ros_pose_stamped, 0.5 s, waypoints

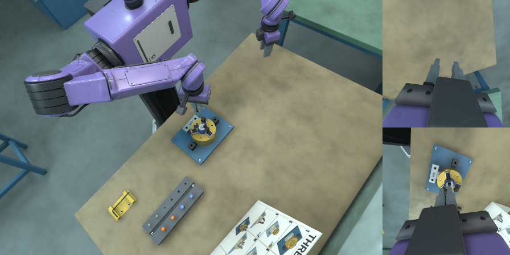R 385 -95 195, 0 0 -100, 88 47 0, 7. L 401 310 132, 0 1 -100, -80 60 0, 32. Base. Camera 715 -342 898, -38 22 -90, 74 66 -15
right_pose: {position: {x: 0.3852, y: -0.0954, z: 0.1953}, orientation: {x: 0.513, y: 0.859, z: -0.001, w: 0.002}}
right_gripper: {position: 0.0069}
left_pose: {position: {x: 0.4010, y: 0.3099, z: 0.1324}, orientation: {x: -0.445, y: 0.896, z: 0.003, w: 0.001}}
left_gripper: {position: 0.0323}
base: {forward: 0.0000, left: 0.0000, turn_left: 0.000}

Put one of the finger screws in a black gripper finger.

right_pose: {position: {x: 0.3766, y: -0.0651, z: 0.1364}, orientation: {x: 0.501, y: 0.865, z: 0.003, w: 0.000}}
right_gripper: {position: 0.0000}
left_pose: {position: {x: 0.4012, y: 0.3094, z: 0.1325}, orientation: {x: -0.445, y: 0.896, z: 0.003, w: 0.001}}
base: {forward: -0.0001, left: 0.0000, turn_left: 0.000}
